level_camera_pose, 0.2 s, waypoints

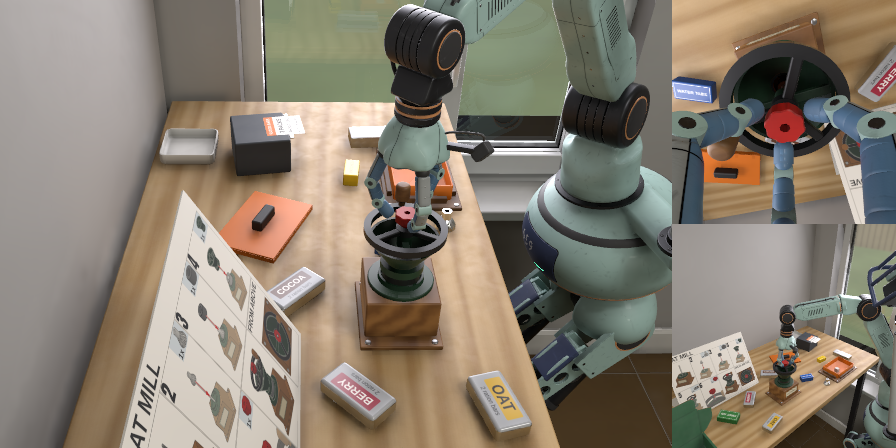R 116 592 837, 0 100 0, -72 0 -69, 38, tips 0 -27 146, 24 13 146, -23 13 147. Base. Camera 792, 2 59 81, 100 -3 0
R529648459500600500428500431038t500500500i500500500m500500500 B500500500

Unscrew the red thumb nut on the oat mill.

R529649459501600500405501469029t500503500i496498500m504498500
